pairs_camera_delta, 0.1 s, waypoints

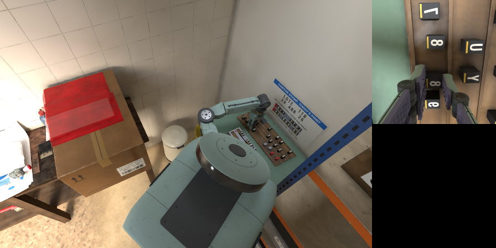R 459 5 1424, -1 57 82, 91 -34 24, 21. Base. Camera 1209, 0 -57 -82

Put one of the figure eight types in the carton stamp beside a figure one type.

position x=-1 y=-12 z=-19 rotation rx=+0.0 ry=+0.0 rz=-0.6 grip=-5 | base forward=+0 left=+0 turn_left=+0.0
